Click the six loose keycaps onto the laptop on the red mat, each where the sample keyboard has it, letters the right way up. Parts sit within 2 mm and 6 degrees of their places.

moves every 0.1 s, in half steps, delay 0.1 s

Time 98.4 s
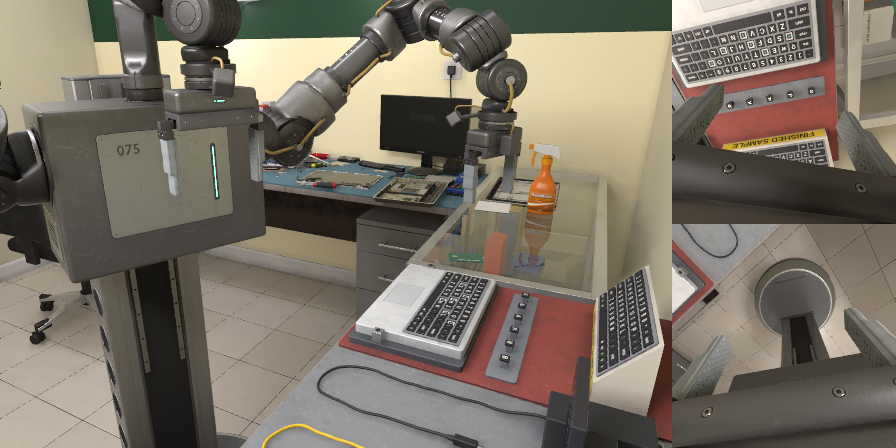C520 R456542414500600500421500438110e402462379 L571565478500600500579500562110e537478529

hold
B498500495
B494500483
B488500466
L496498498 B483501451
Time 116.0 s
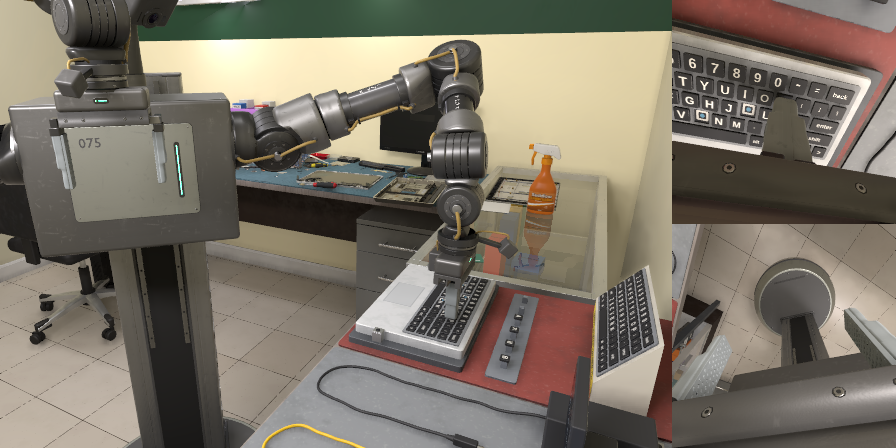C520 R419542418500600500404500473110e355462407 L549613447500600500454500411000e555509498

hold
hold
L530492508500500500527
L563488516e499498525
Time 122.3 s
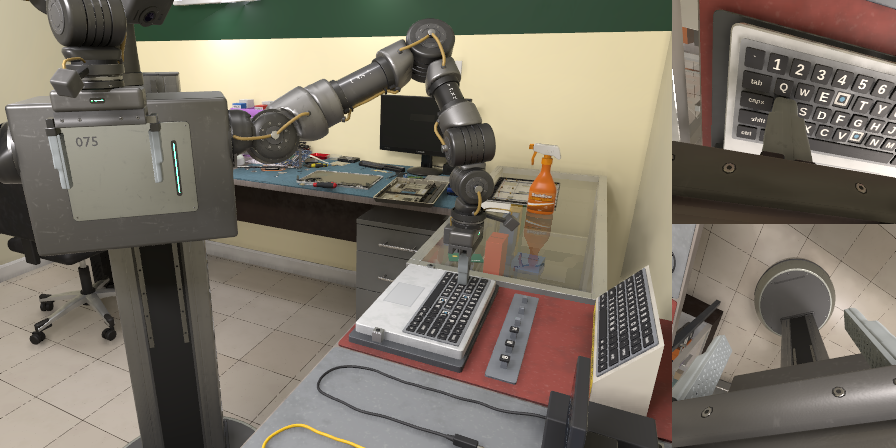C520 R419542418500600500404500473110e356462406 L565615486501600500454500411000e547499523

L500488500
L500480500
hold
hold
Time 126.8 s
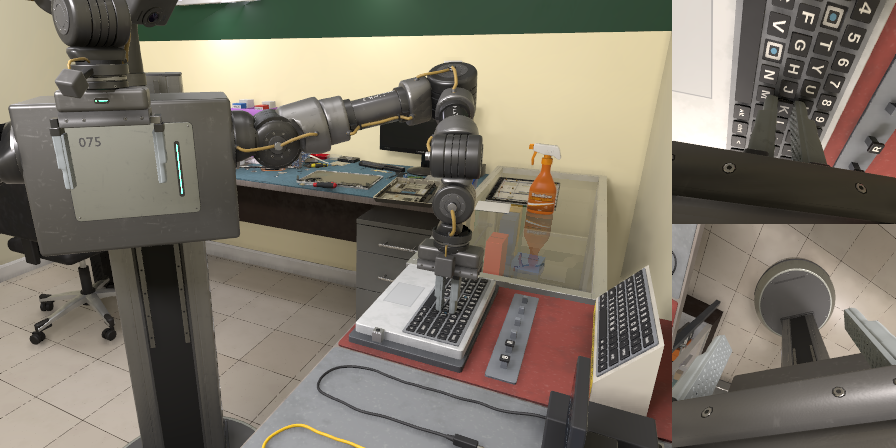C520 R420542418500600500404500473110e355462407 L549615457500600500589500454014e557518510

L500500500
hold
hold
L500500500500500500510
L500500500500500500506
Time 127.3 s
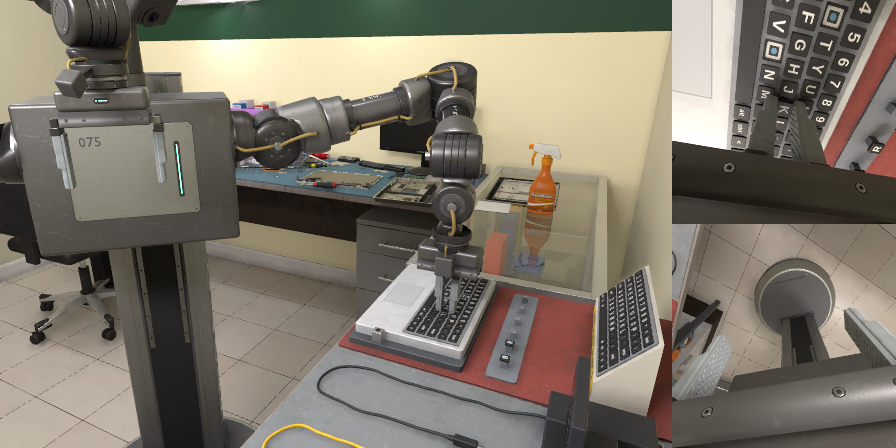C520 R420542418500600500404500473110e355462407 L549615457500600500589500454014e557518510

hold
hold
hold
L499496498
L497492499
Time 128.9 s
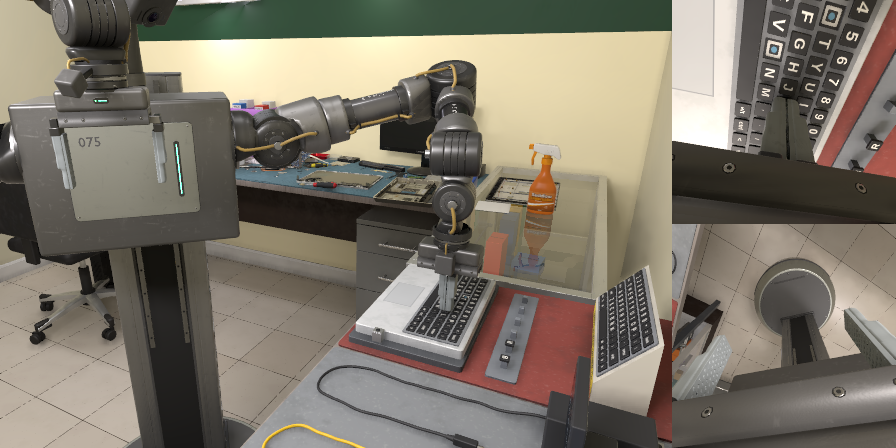C520 R420542418500600500404500473110e355462407 L549614457500600500589500454000e556517511

L498506501
L498516501
L499522498
L499526498
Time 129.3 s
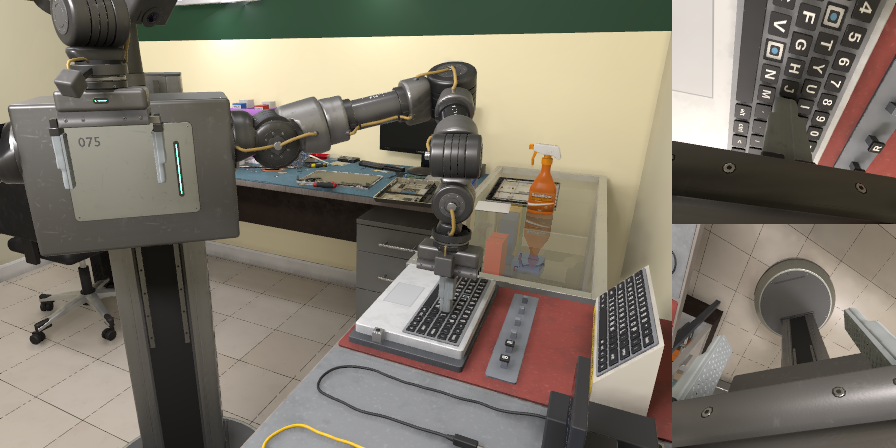C520 R419542418500600500404500473110e355462407 L549615457500600500589500454000e557518510

L500530500
L499528498
L499510498
L499486498
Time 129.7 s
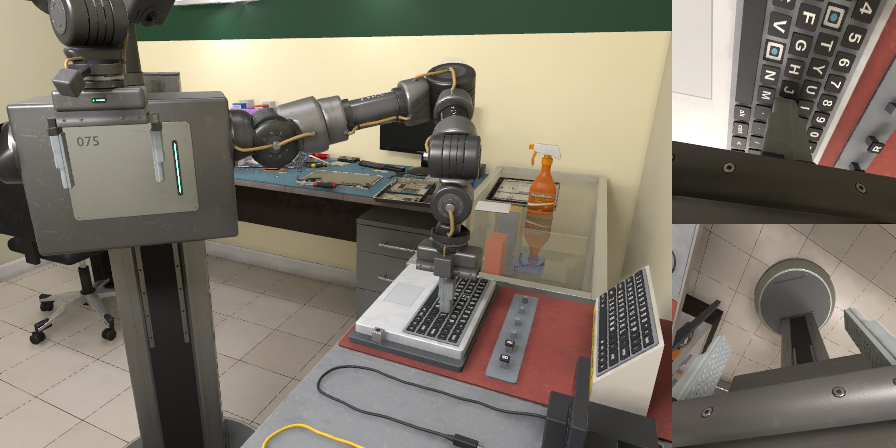C520 R419542418500600500404500473110e356462406 L549615457502600500589498454000e557519510

L499480498
hold
L496492502
hold
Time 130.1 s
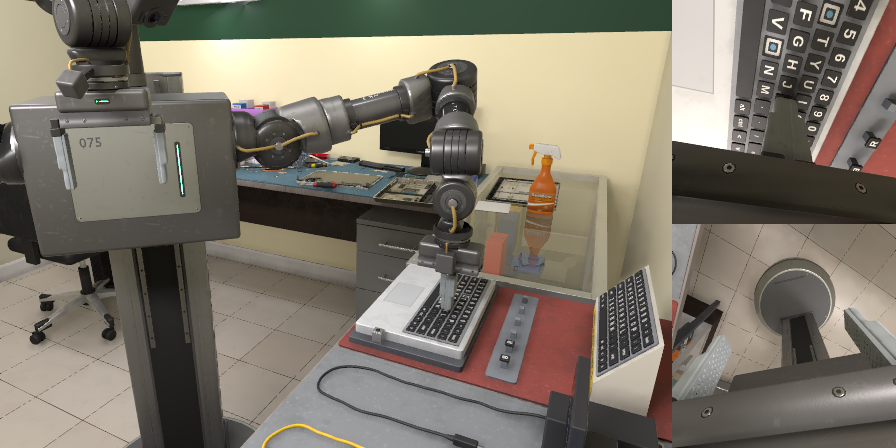C520 R420542418500600500404500473110e355462407 L549613456500600500589500454000e556517510

hold
hold
hold
L500500500
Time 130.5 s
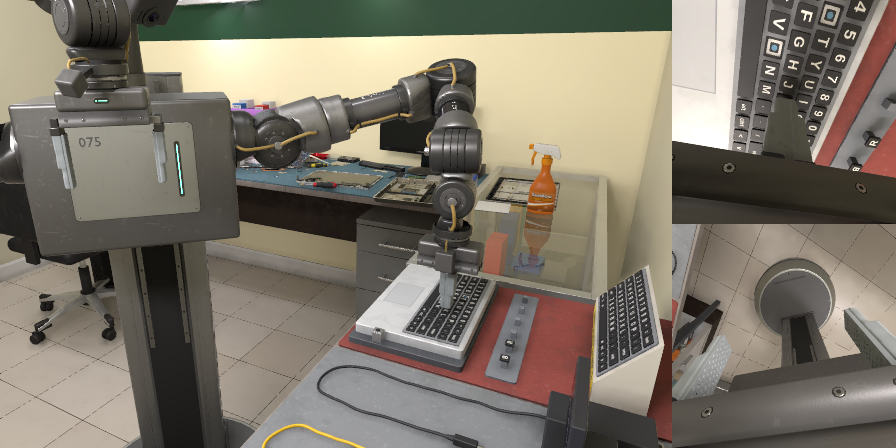C520 R420542418500600500404500473110e355462407 L549613457500600500589500454000e556516511

hold
hold
hold
L520494482500500500527
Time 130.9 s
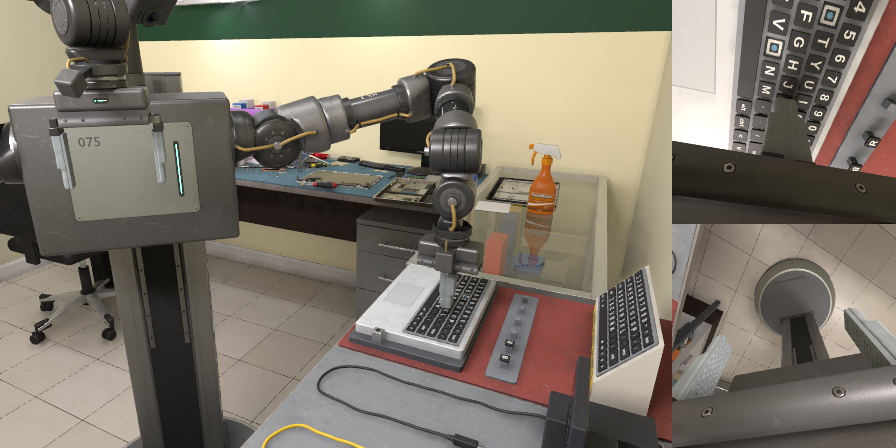C520 R420542418500600500404500473110e355462407 L550613457500600500589500454000e556517511

L543488460e504496467
L565492438e503482437
L577500425
L580512422
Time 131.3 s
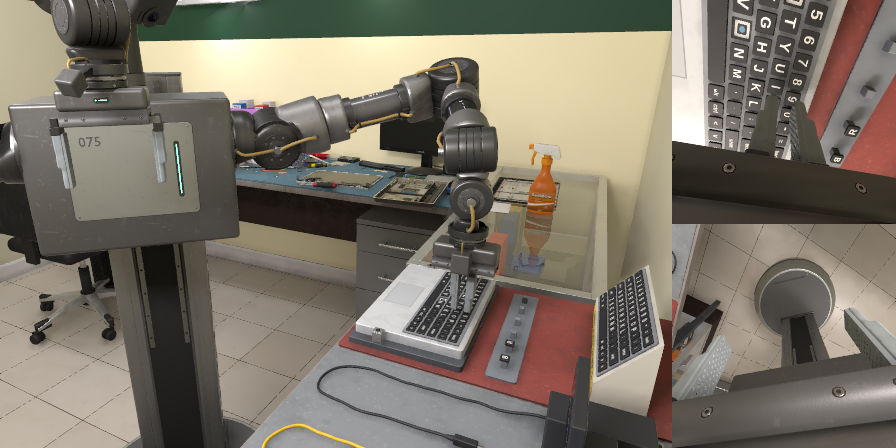C520 R420542418500600500404500473110e355462407 L557611450500600500589500454021e557515504

L574520427
L553530448
L532534469
L514526487
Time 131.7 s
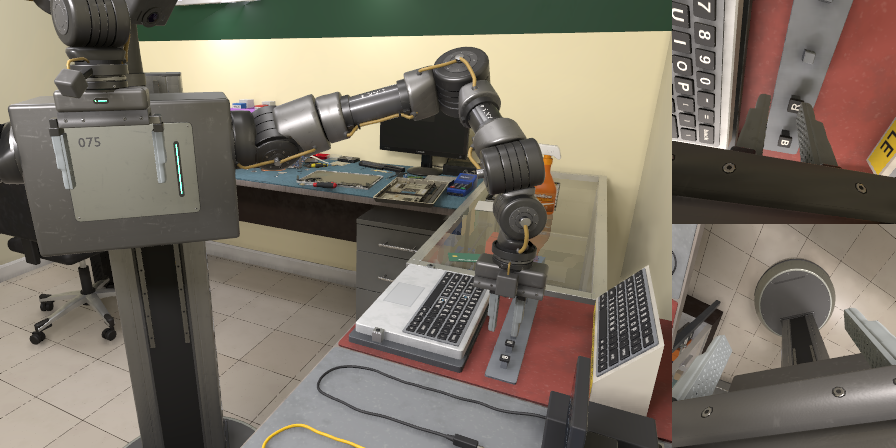C520 R420542418500600500404500473110e355462407 L572616435500600501589500454027e556513484

L505514496
hold
hold
hold
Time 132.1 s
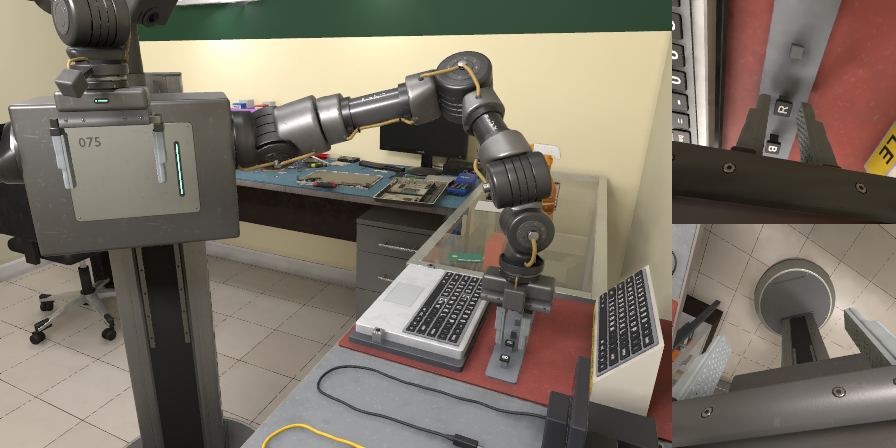C520 R420542418500600500404500473110e355462407 L573619434500600500589500454027e556514483

hold
L501500502500500500473
hold
hold
hold
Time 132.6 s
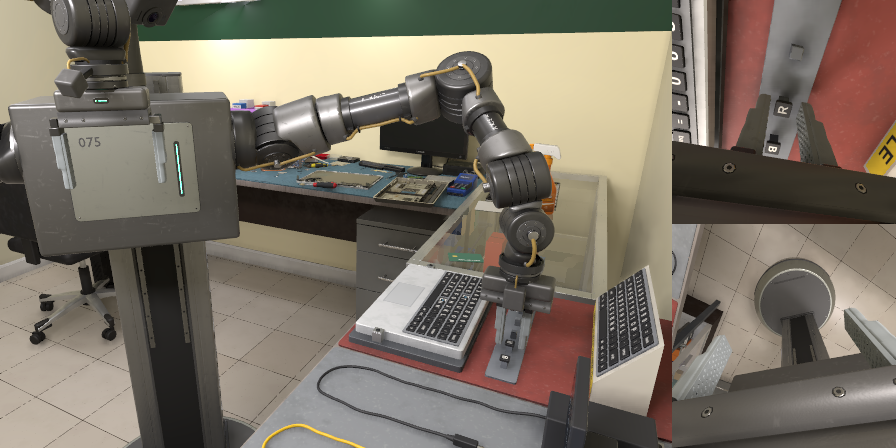C520 R420542418500600500404500473110e355462407 L573619434500600500589500454027e556514483

hold
hold
hold
hold
L498496501500504500500
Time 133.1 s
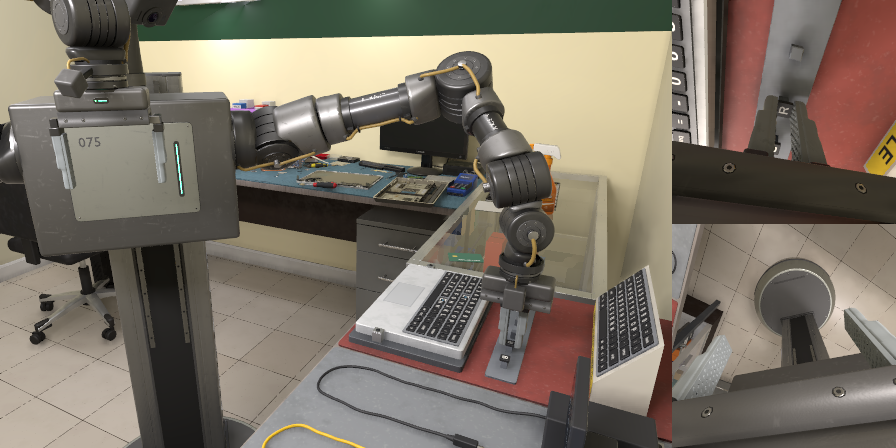C520 R420542418500600500404500473110e355462407 L573619434500600500589500454014e556514483

L496482506500522500500
L496468515500544500500
L492466526500570500500
L490474534500586500500
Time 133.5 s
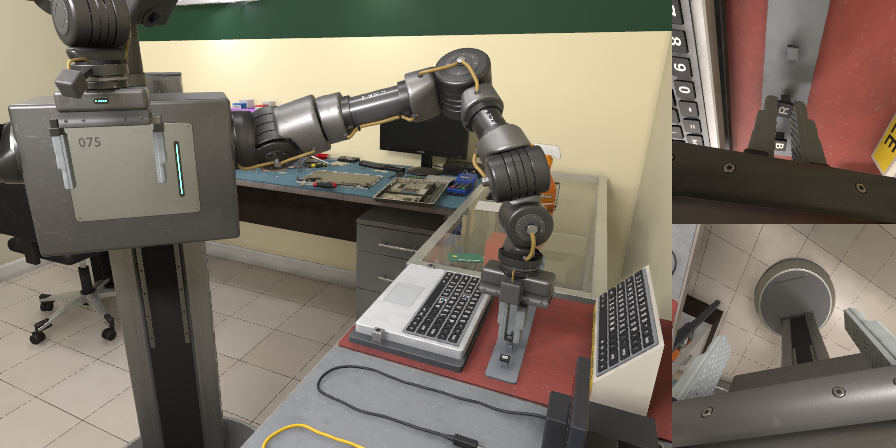C520 R420542418500600500404500473110e355462407 L573616436500600500581500441014e556512485

L490482538500596500500
L490486540500596500500
L489488541502598499500
L489490541502598499500
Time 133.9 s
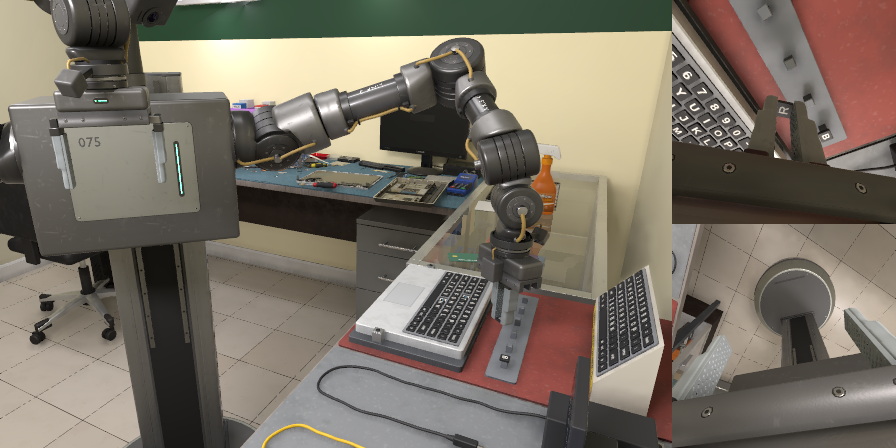C520 R420542418500600500404500473110e355462407 L571612443500600499529499404014e555508493

L489492541500598500500
L488496544500598500500
L488498544500598500500
L488498544502598499500
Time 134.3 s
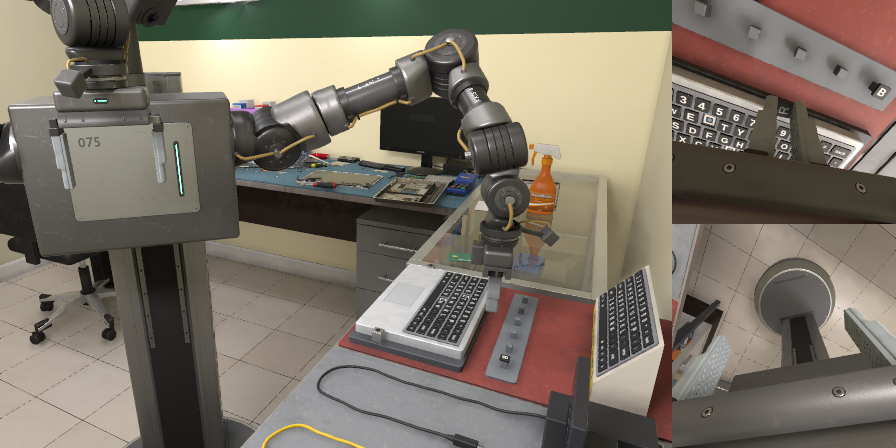C520 R420542418500600500404500473110e355462407 L568610451500600499462500407014e553504500

L489498543500598500500e485470516
L488500544500600500500
L488502544500598500500
L488506544500598500500
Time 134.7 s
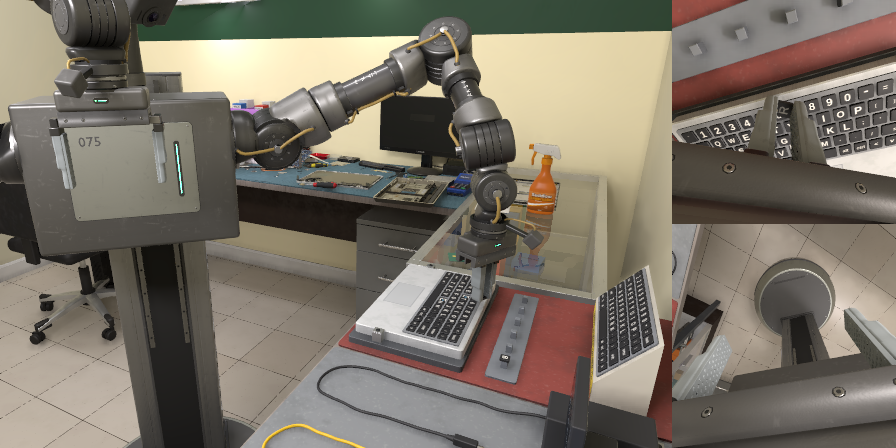C520 R420542418500600500404500473110e355462406 L566610461500600500408500461014e550497505

L489508543500598500500
L490510538500596500500
L491516533500580500500
L493520528500560500500
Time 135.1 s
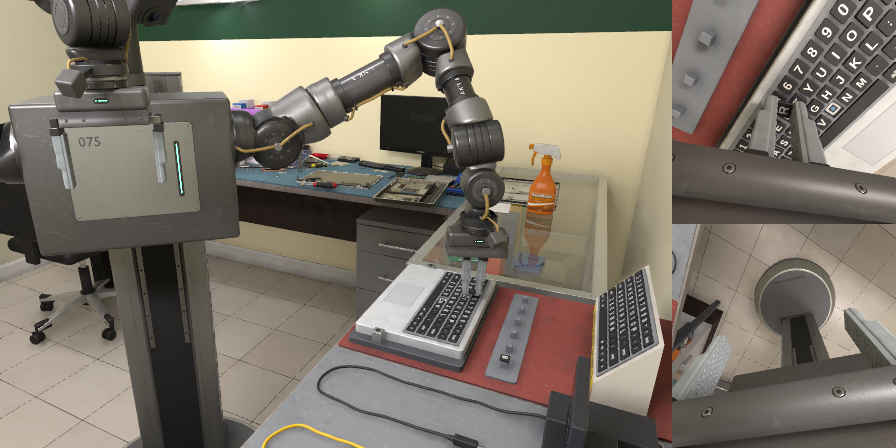C520 R420542418500600500404500473110e355462406 L564612469500600500402500519014e548494507

L495518518500534500500
L498510505
L498504501
hold
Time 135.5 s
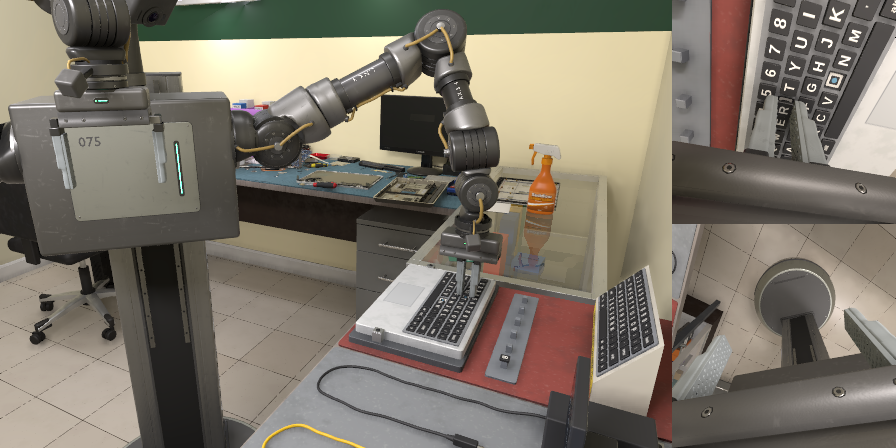C520 R420542418500600500404500473110e355462406 L563615473500600499411500546014e548495508

hold
L500500500
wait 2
L499500498
hold
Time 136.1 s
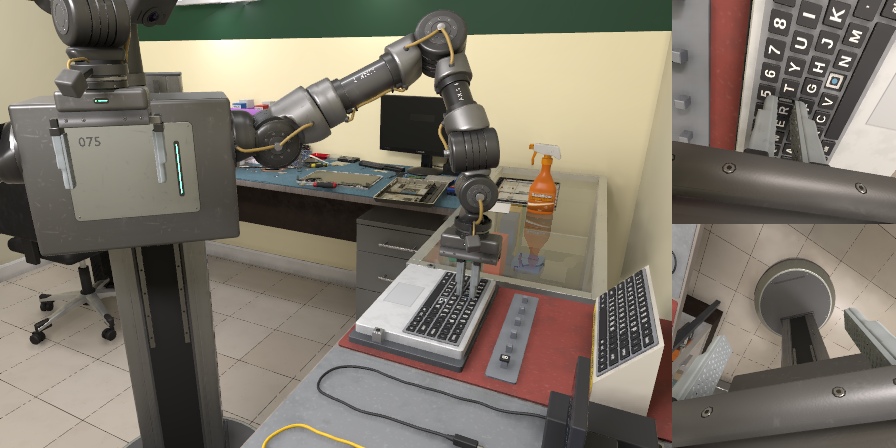C520 R420542418500600500404500473110e355462406 L563615473500600500411500546014e549495508

L499500498
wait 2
L500498500500500500510
L500498500500500500506
hold
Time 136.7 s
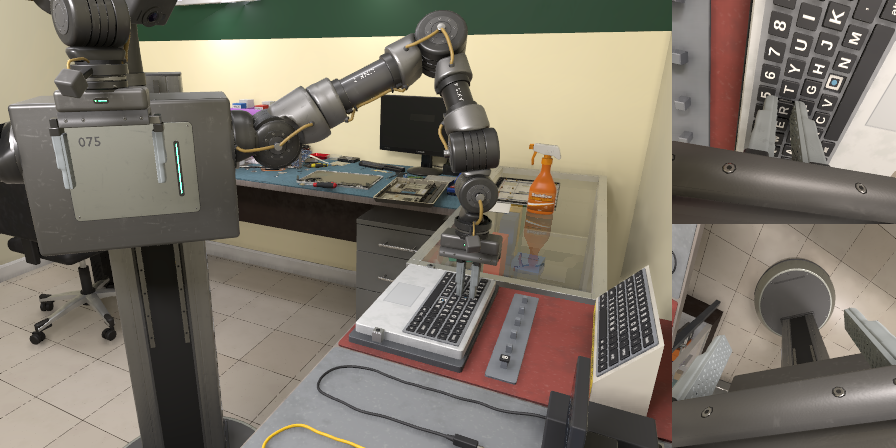C520 R420542418500600500404500473110e355462406 L563615472500600500411500546017e549495508

hold
hold
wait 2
L499496498
L500492500
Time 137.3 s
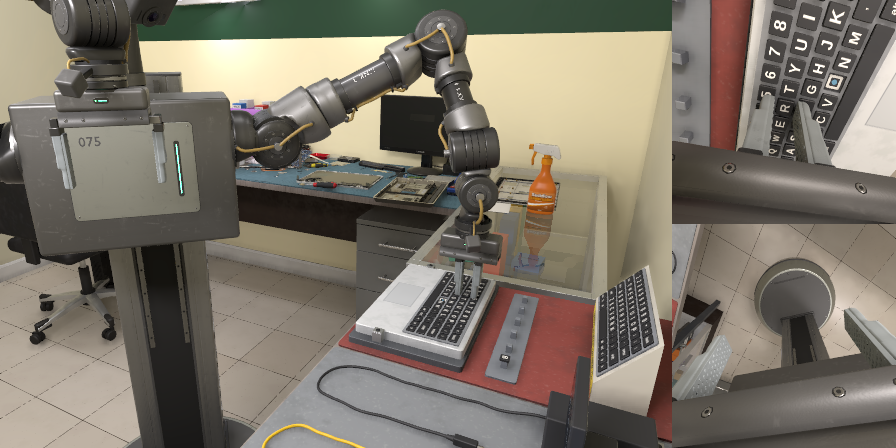C520 R420542418500600500404500473110e355462406 L563615472500600500411500546020e549495507

hold
L498496501
hold
hold
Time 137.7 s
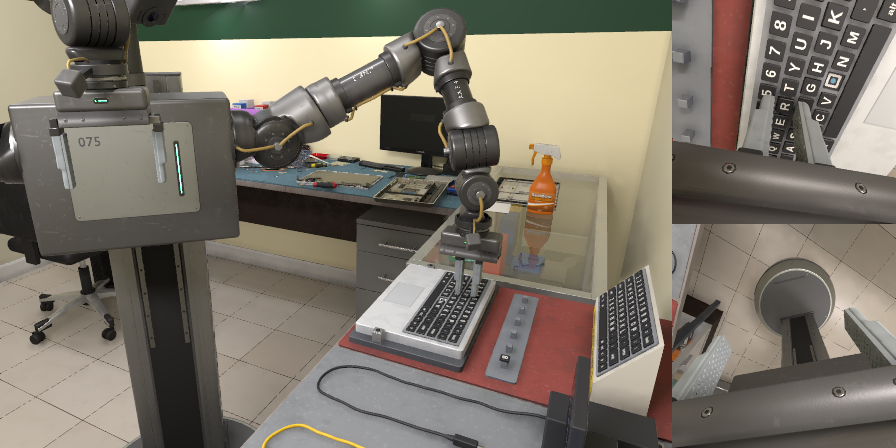C520 R420542418500600500404500473110e355462406 L563614472500600500411500546020e548494508

hold
L500500500502500499480
hold
L500500500500500500500
hold
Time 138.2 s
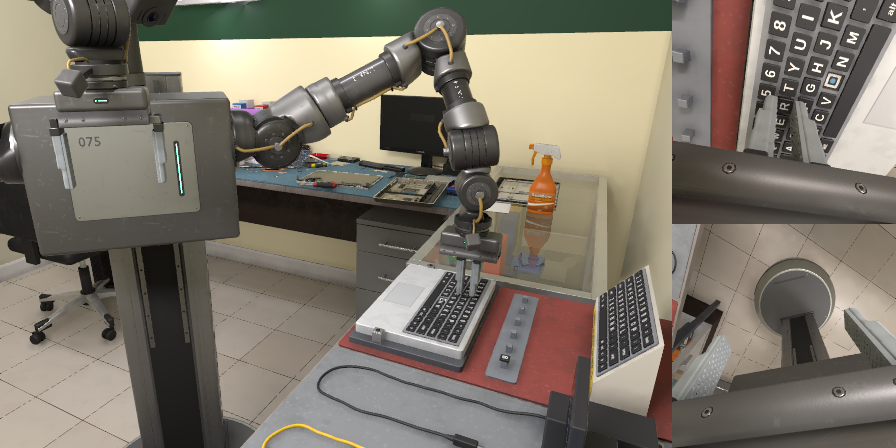C520 R420542418500600500404500473110e355462406 L563614472500600500411500546000e548494507

hold
hold
L500504500
L500512500
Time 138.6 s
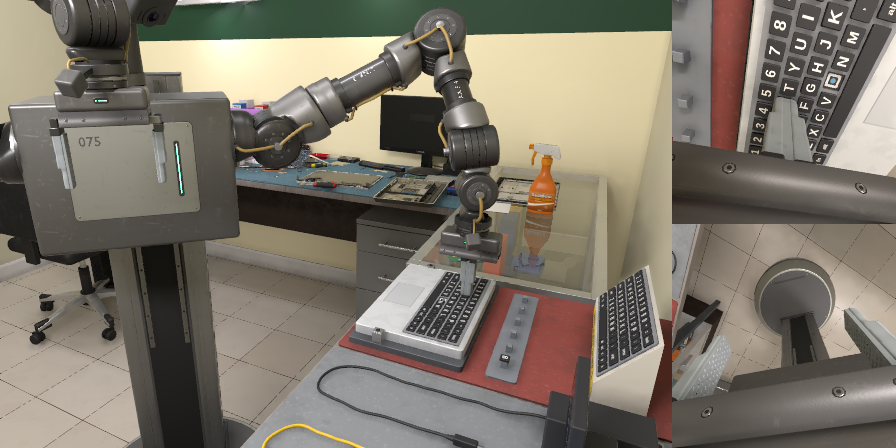C520 R420542418500600500404500473110e355462406 L563614472500600500411500546000e548494507

L501520502
L501524502
L501530502
L501532502
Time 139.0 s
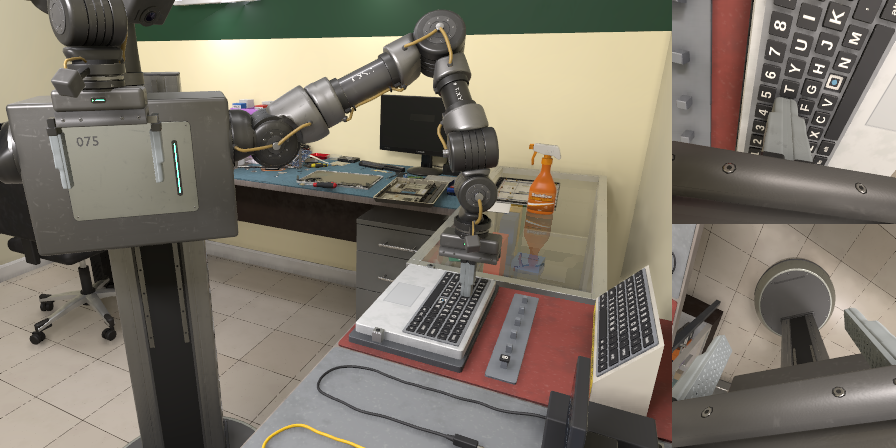C520 R419542418500600500404500473110e356462406 L563615472501600500411501546000e549496507

L498516501
L498494501
L498482501
L498482501
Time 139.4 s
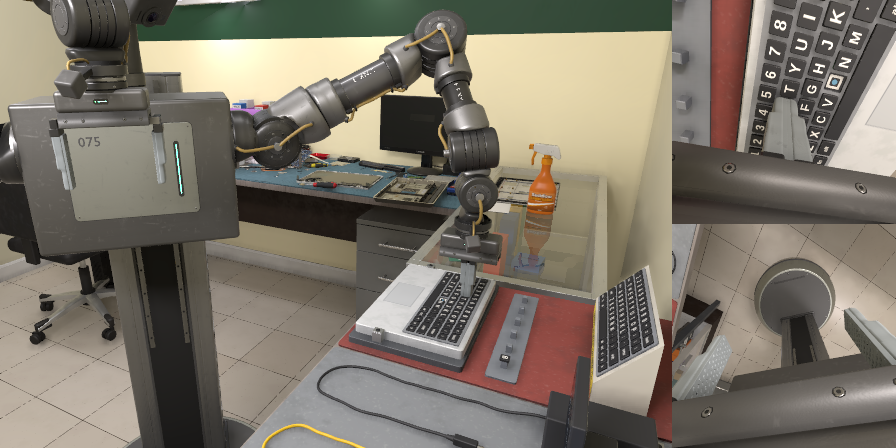C520 R420543418500600500404500473110e355462406 L563614472500600500411500546000e548494508

hold
L498496501
hold
hold
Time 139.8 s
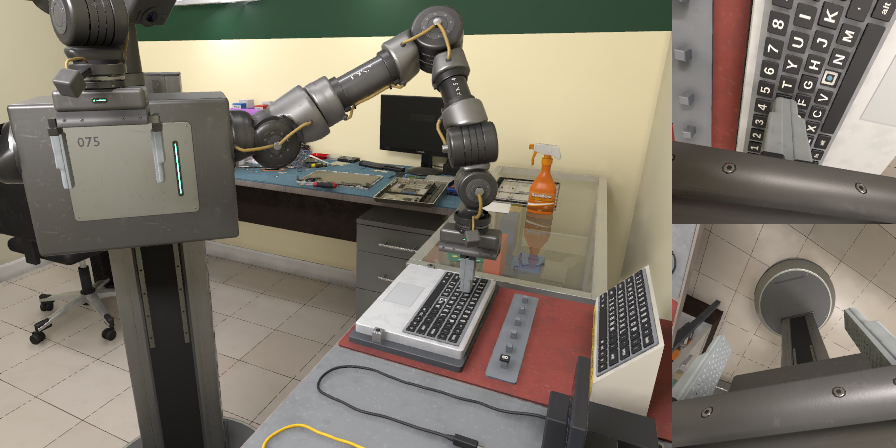C520 R419542418500600500404500473110e355462407 L563613472500600500411500546000e548493508

hold
L501492469500500500527e502500477
L504488434e507504454
L509490398e514512431
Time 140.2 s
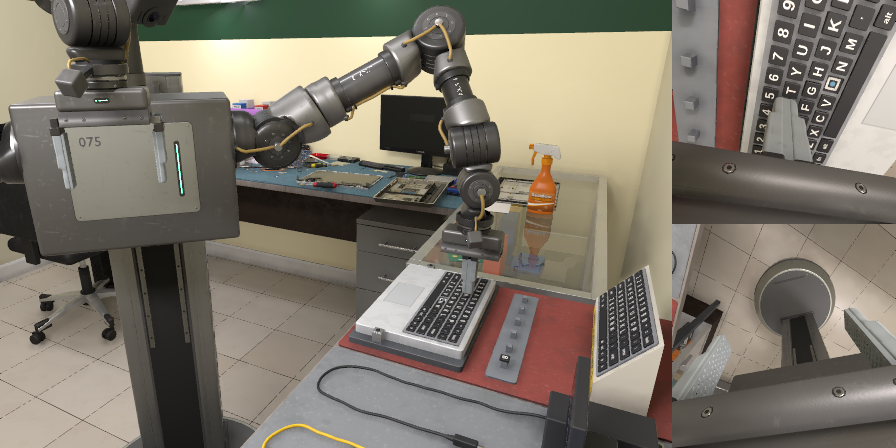C520 R420542418500600500404500473110e355462407 L563612469500600500411500546000e548493506

L511496379e514520413
L512502372e509520398
L512506372
L509510376
